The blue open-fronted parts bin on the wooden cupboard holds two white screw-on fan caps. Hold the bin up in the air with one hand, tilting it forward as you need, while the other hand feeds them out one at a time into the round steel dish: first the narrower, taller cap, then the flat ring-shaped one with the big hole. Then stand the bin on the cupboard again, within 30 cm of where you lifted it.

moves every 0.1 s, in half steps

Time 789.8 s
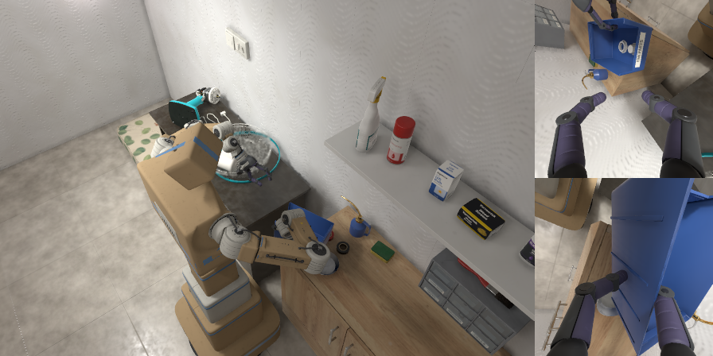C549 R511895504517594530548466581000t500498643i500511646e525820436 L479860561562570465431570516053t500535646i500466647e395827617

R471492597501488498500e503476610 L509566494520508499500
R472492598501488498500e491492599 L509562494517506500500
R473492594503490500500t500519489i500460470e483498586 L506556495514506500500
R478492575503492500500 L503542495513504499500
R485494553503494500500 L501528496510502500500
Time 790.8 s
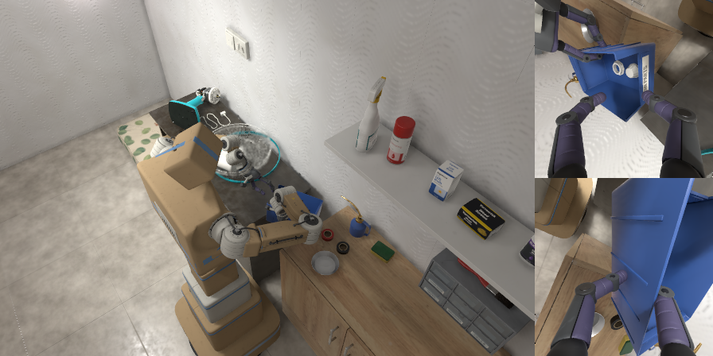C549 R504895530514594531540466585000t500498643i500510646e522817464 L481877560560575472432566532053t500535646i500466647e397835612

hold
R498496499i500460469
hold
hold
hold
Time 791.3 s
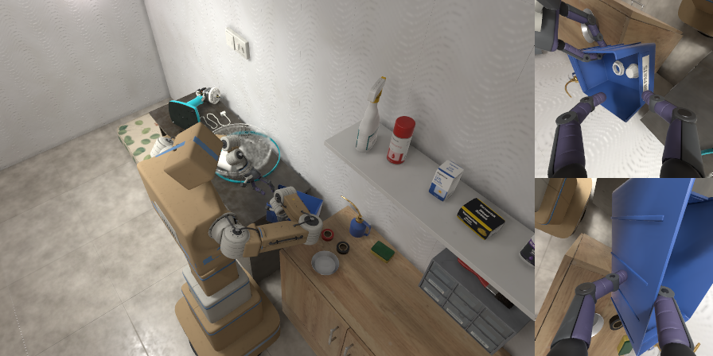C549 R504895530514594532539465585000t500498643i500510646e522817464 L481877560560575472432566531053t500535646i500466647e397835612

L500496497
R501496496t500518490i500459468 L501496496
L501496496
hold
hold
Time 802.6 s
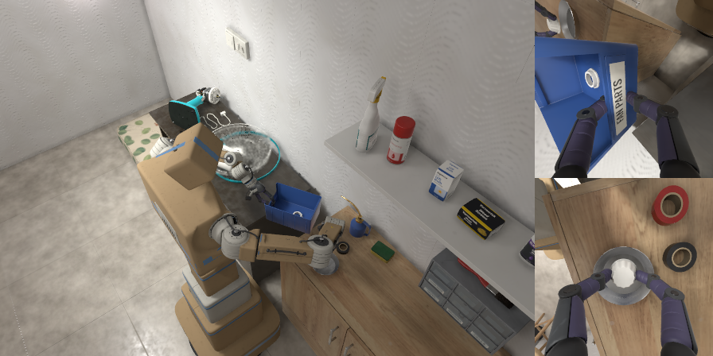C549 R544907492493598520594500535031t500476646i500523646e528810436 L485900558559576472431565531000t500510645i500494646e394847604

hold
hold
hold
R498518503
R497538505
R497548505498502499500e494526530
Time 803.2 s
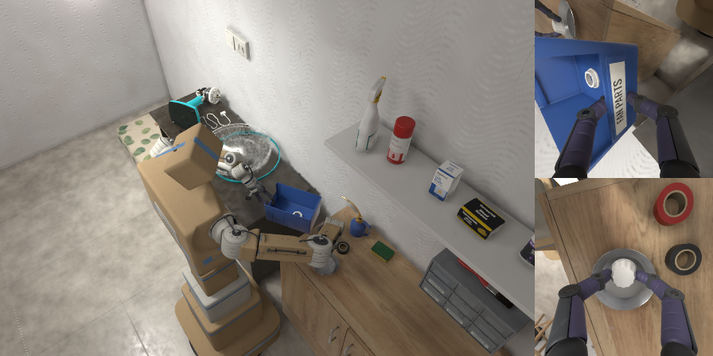C549 R544911492493598520594500535031t500476646i500523646e528812438 L485900558559576472431565531000t500510645i500494646e394847604

R496548502
R497538500500500500500
R496526499
R497512500i500485496
hold
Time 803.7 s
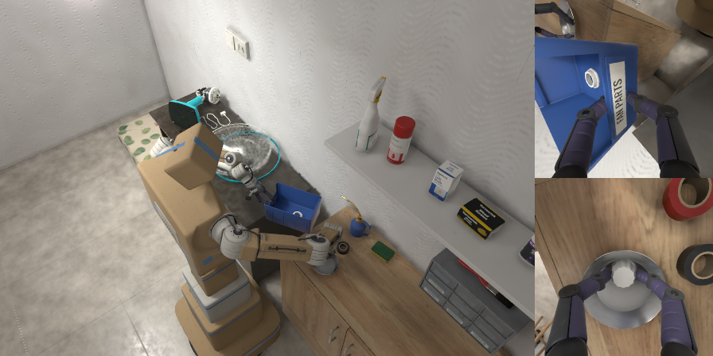C549 R544921493492598519594501534031t500476646i500523646e526817442 L485900558559576472431565531000t500510645i500494646e394846604

hold
hold
Rt500506498i500492498
Rt500499500i500499500
Rt500498500i500502500
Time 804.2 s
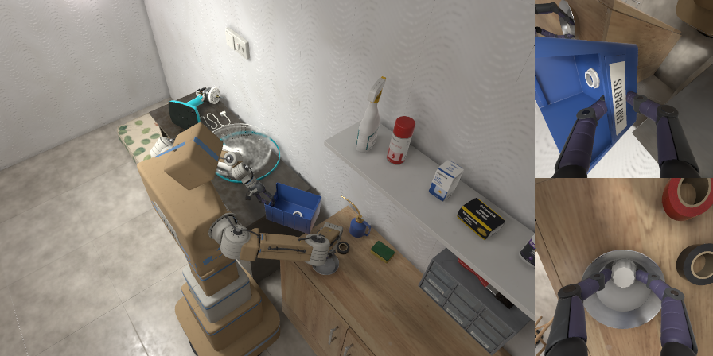C549 R544921493493598519594500534033t500475646i500524647e526817442 L485900558559576472431565531000t500510645i500494646e394846604

R496494499t500496500i500504500
R496474499t500490500i500511500
R497450500t500489500i500512500
R495424507
R490406515500498500500
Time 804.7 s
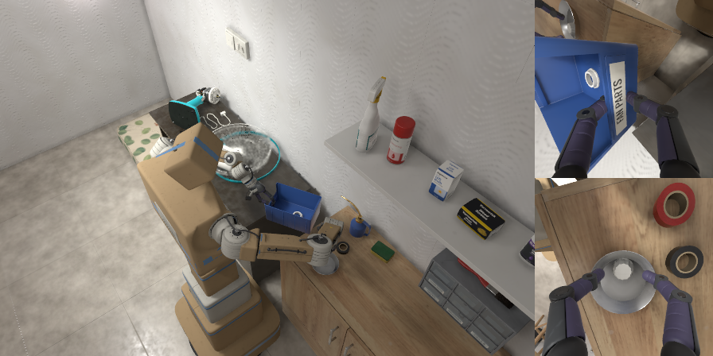C549 R544909494493598520594500534057t500463646i500536647e528812439 L485900558559576472431565531000t500510645i500494646e394846604

R483398524500496500500e510442503
R478398534499494502500
R477400535499494502500
R476400537499494502500
R473404545499494502500
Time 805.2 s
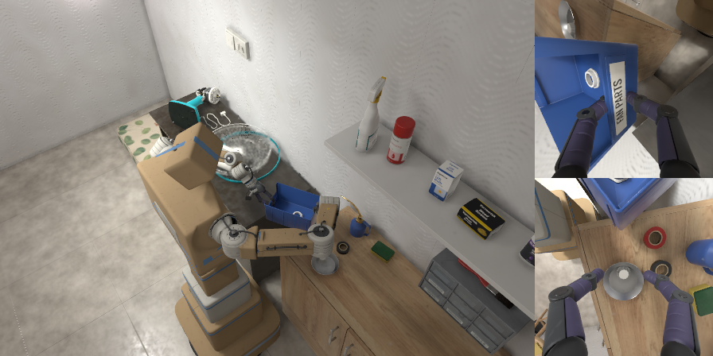C549 R539883503492598519592500539058t500462646i500537647e529798440 L485900558559576472431565531000t500510645i500494646e394846604

R470412552499494502500
R462422564499492502500e492452563
R457438575498490499500e487460577
R453458584498488499500
R449474589499488502500
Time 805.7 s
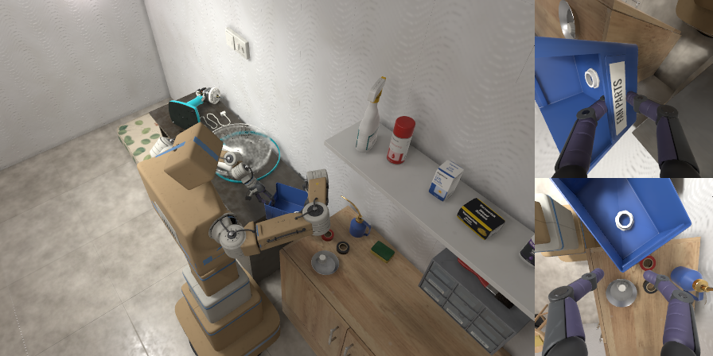C549 R529867522491598518588500547058t500462646i500537647e527788455 L485900558559576472431565531000t500510645i500494646e394846604

R447488592499486502500 Lt500477488i500539468
R449498589500486500500
R451516583503488500500
R455538574503490500500
R473564545501494498500
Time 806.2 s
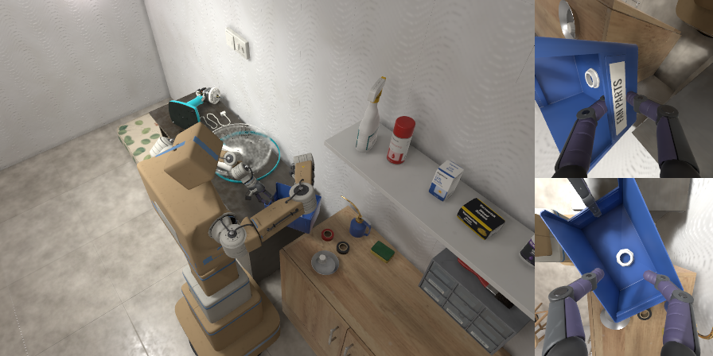C549 R517871543488598516583501556058t500462646i500537647e517790479 L485900559559576472431565531000t500510645i500494646e394846604

R488580516
R497572500e491540513
R499554494
R499526494
hold
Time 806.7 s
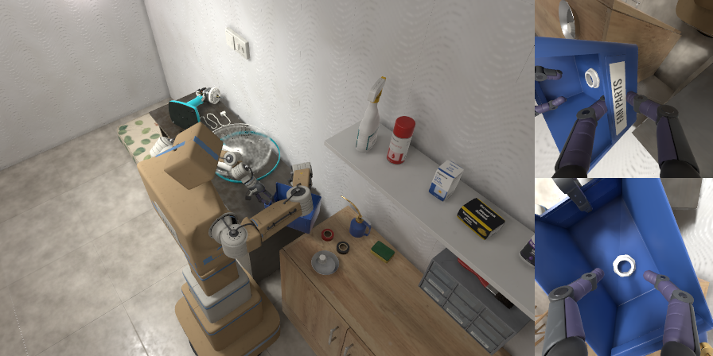C549 R516887545488598516583501556058t500462646i500537647e514799484 L485900559559576472431565531000t500510645i500494646e394846604

hold
hold
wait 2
R499498494
hold
R499498494
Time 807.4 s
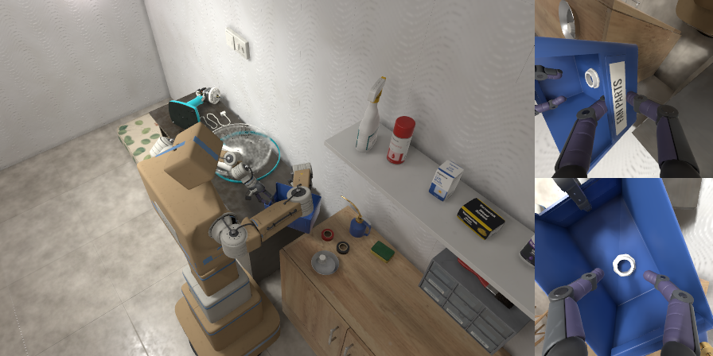C549 R516887545488598516583500556058t500462646i500537647e515799483 L485900559559576472431565531000t500510645i500494646e394846604

hold
hold
R498520496
R501544496500498500500
R501562496
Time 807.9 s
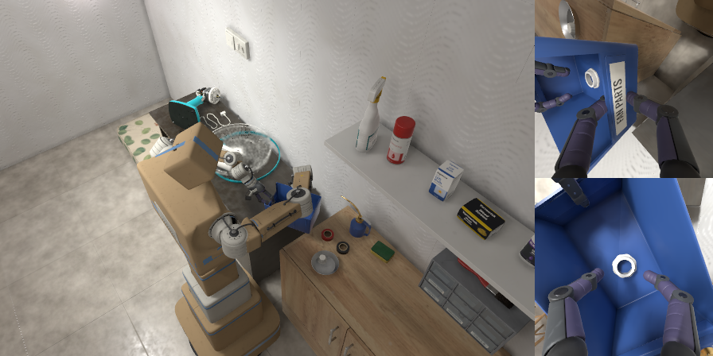C549 R516892545488598516582501557058t500462646i500537647e514802484 L485900559559576472431565531000t500510645i500494646e394846604

R501566496
R500552497
R498534496
R497516498
hold
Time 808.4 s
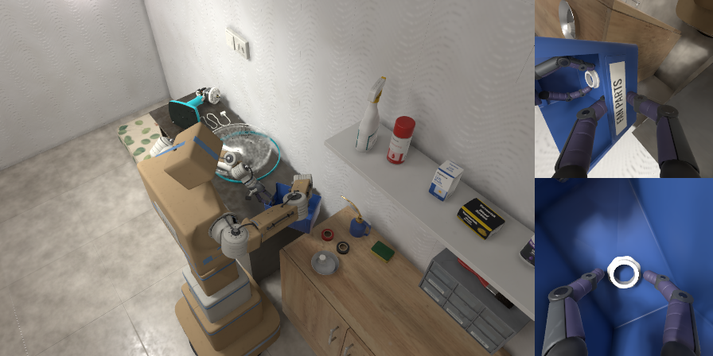C549 R517904545488598516582501557058t500462646i500537647e510811486 L485900559559576472431565531000t500510645i500494646e394846604

R498498496
hold
Rt500505500i500495500
hold
Rt500505500i500495500 Li500540467
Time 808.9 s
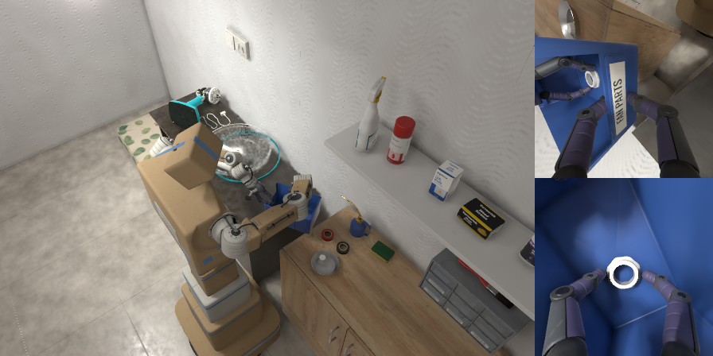C549 R517905545488598516582500557052t500466646i500534647e510811486 L485900559559576472431565531000t500510645i500494646e394846604

Rt500505500i500495500
Rt500505500i500495500
Rt500505500i500495500
Rt500505500i500495500
Rt500502499i500496499
Rt500506498i500490497
R498496496t500510497i500484495
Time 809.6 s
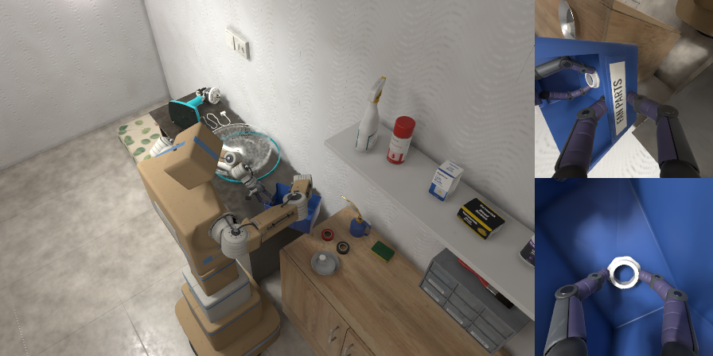C549 R517905545488598516582500557040t500472646i500528647e510811486 L485900559559576472431565531000t500510645i500494646e394846604

Rt500511497i500484495
R498494496t500512497i500484496
hold
R498494496t500511497
hold
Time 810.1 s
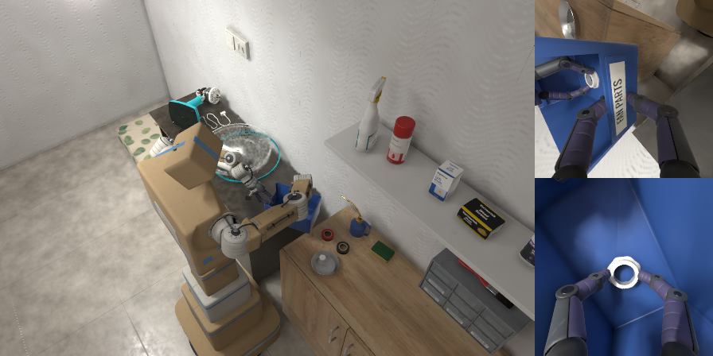C549 R517904545488598516582500557038t500473646i500528646e511811486 L485900559559576472431565531000t500510645i500494646e394846604

R498494496
hold
R498494496
R497488498
R497470498
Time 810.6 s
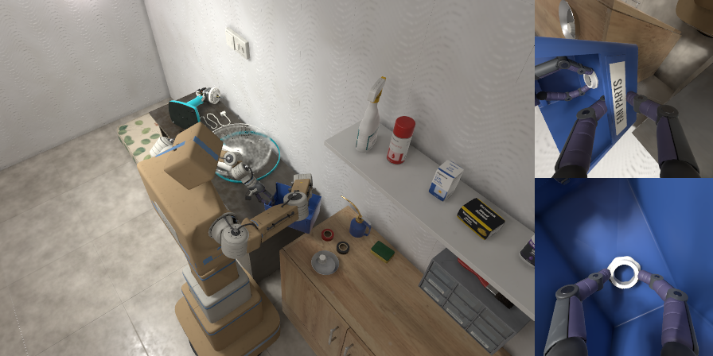C549 R517903545488598516582500557038t500473646i500528646e511810486 L485900559559576472431565531000t500510645i500494646e394846604

R498448496
R499420494
R498402496e513434492
R498392496e509430494
R497388493e509434491
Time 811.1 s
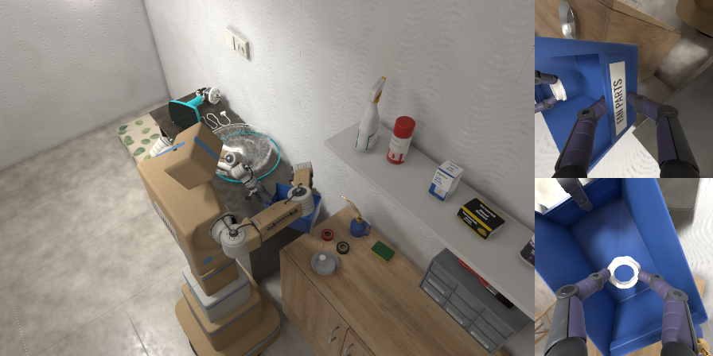C549 R517882545489598517582500557038t500473646i500528646e516796482 L485900559559576472431565531000t500510645i500494646e394846604

R504392483499502502500e505438486
R512402469499504502500
R526430440499506502500
R538468412499508502500
R547492399500510500500e538488409
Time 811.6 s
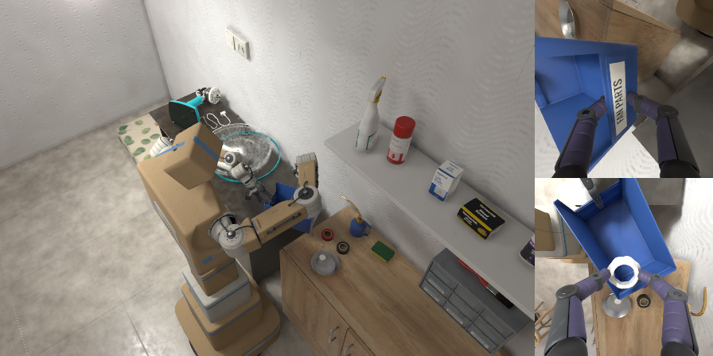C549 R522862533490598517585500553038t500473646i500528646e522785469 L485900559559576472431566531000t500510645i500494646e394847604

R547506399500512500500e530492409
R544522404500512503500e524506414
R540538409499510502500
R537556416499508502500
R534568424500508500500
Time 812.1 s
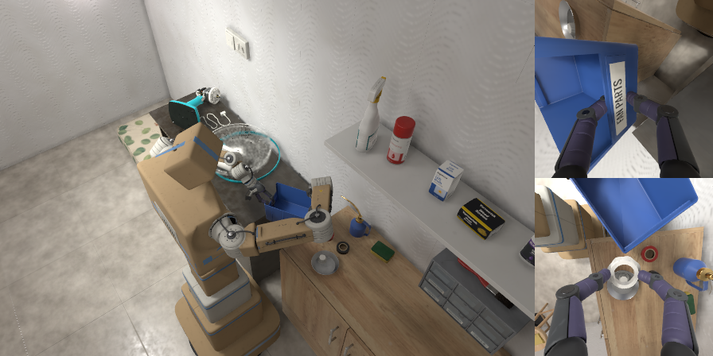C549 R534870509490598519589500545038t500473646i500528646e529787445 L485900558559576472431565531000t500510645i500494646e394846604

R533576430500508500500
R529582435500508500500
R527584438500508500500
R527582441500508497500
R526580442500506497500
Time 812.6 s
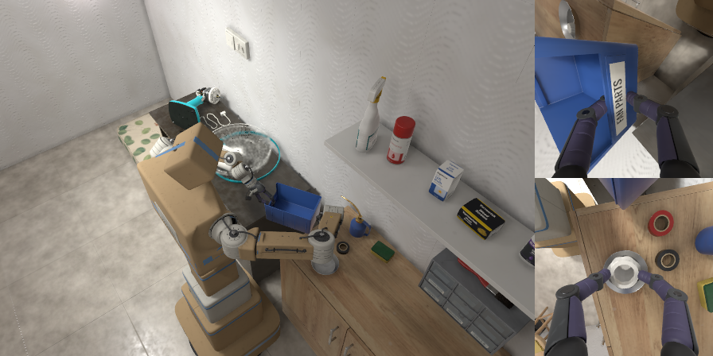C549 R543893492491598519592501538038t500473646i500528646e529800433 L485900558559576472431565531000t500510645i500494646e394846604

R525576444501506498500
R518560454501506498500
R512542466
R506520482
hold
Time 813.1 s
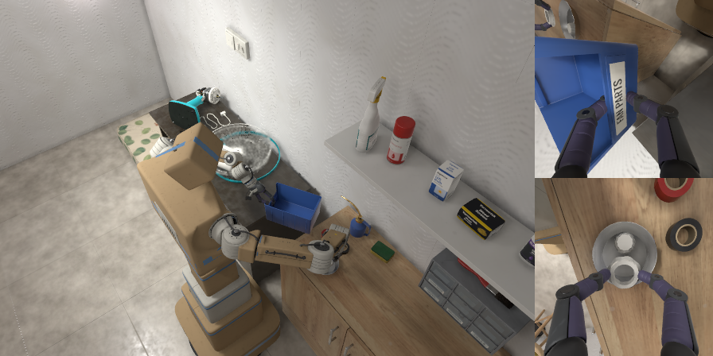C549 R548907481492598519594500535038t500473646i500528646e528808429 L485900558559576472431565531000t500510645i500494646e394846604

R497496500
hold
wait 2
R496496502
R497496505
hold
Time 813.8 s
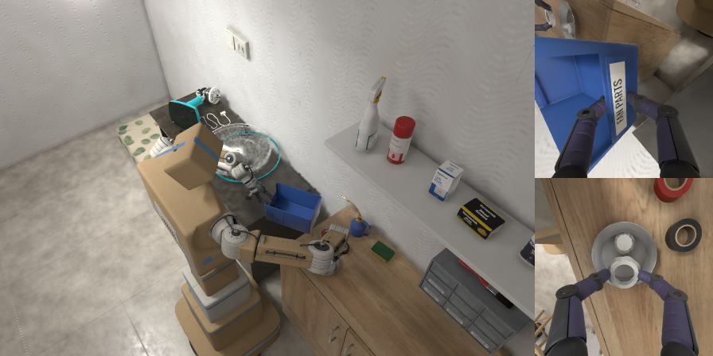C549 R548907482493598520594500535038t500473646i500528646e528808430 L485900558559576472431565531000t500510645i500494646e394846604

R496496502
hold
Lt500478489i500540466
R497504500
R497522498500502500500
R497540498
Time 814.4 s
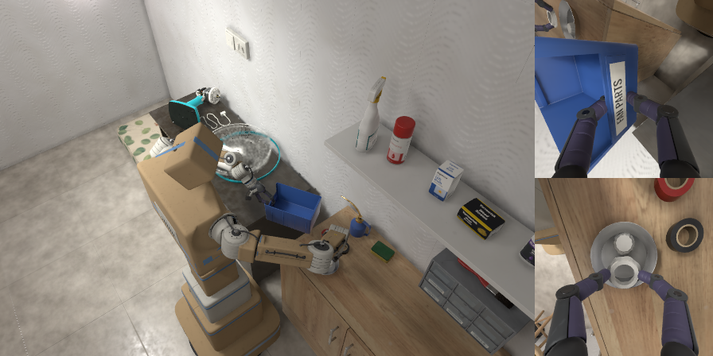C549 R548910482493598520594500534038t500473646i500528646e528809430 L485900558559576472431565531000t500510645i500494646e394846604

R497548498
R497546500
R497536500
R497520500501500498500
R496506499
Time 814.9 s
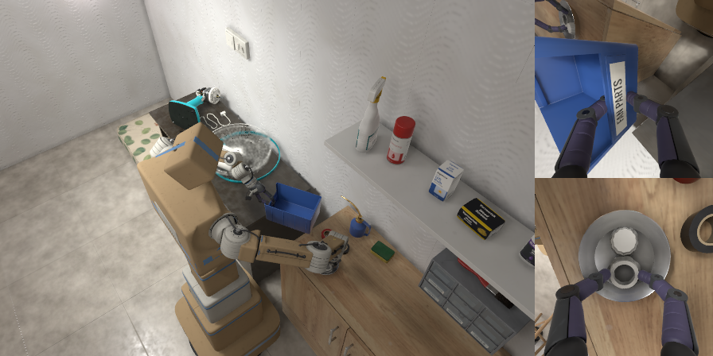C549 R548921482493598520594500534038t500473646i500528646e526816434 L485900558559576472431565531000t500510645i500494646e394846604

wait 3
Rt500506499i500490498
Rt500501500i500498500
Rt500498500i500502500
R497492500t500497500i500504500
R497474500t500493500i500507500e506482502
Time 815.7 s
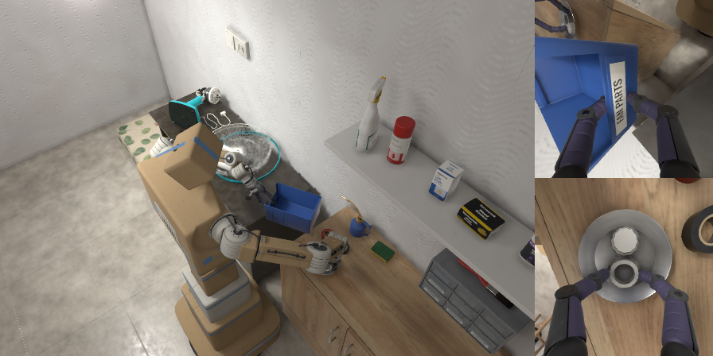C549 R548921482493598520594500534043t500471646i500530647e526816434 L485900558559576472431565531000t500510645i500494646e394846604

R497452500
R491428506501498498500i500504500
R484412513501494496500t500498500
R475408521503490492500
R466406530504486491500
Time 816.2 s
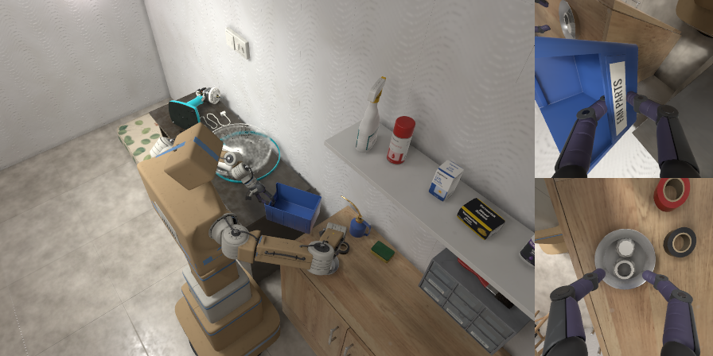C549 R546902484496598521592496538055t500464646i500536647e528805427 L485900558559576472431565531000t500510645i500494646e394846604

R462408532503484490500e503452495
R461410534503484490500e503454502
R457412540504482488500e501458508
R450418546505480486500e503462517
R444430551507478483500e503468527
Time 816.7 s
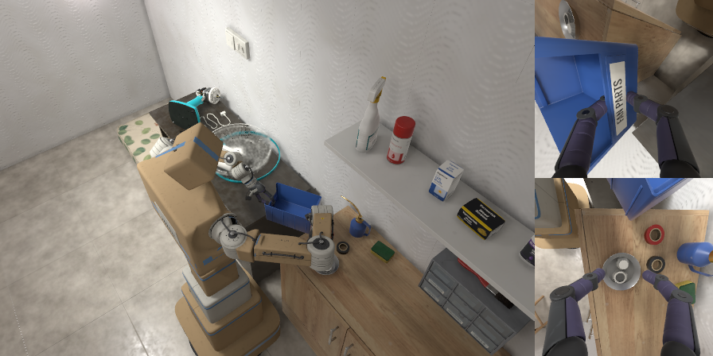C549 R535880494504597525584483552055t500464646i500536647e528794426 L485900558559576472431565531000t500510645i500494646e394847604

R438442556507474480500e505474538
R433456563507472480500e505476555
R428470567508470479500
R424476569509468477500
R424478569510468475500
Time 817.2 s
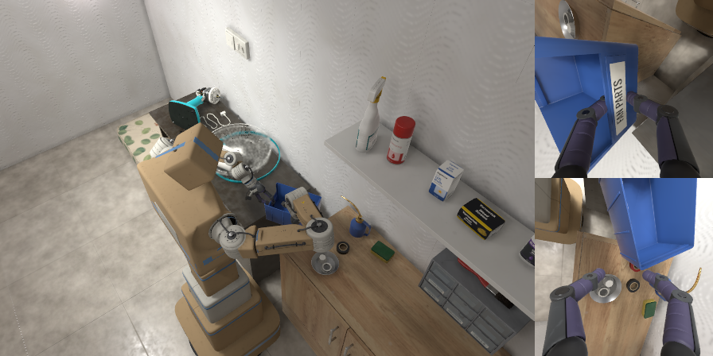C549 R518869511515593535562464569055t500464646i500536647e529788441 L485900558559576472431565531000t500510645i500494646e394847604

R428482567509470477500
R432484562508472479500
R445486547507478483500
R462488532506484487500
R480494515
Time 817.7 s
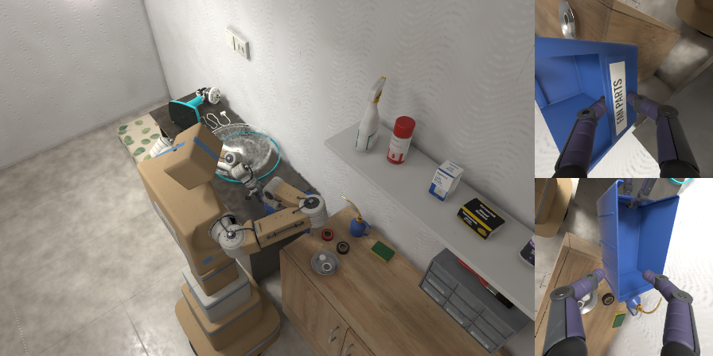C549 R504866525522587544539450577055t500464646i500536647e525786463 L485900559559576472431565531000t500510645i500494646e394847604

hold
R497498498
Re501496498
R498496499500498500500
hold
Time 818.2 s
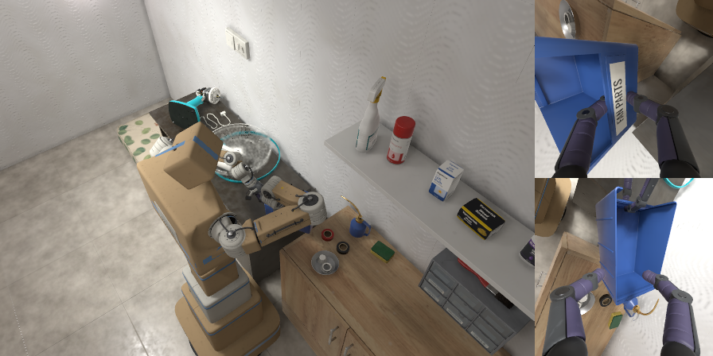C549 R502865527522586546537449578055t500464646i500536647e524785464 L485899559559576472431565531000t500510645i500494646e394846603

hold
hold
hold
R498498496
R499498494
hold
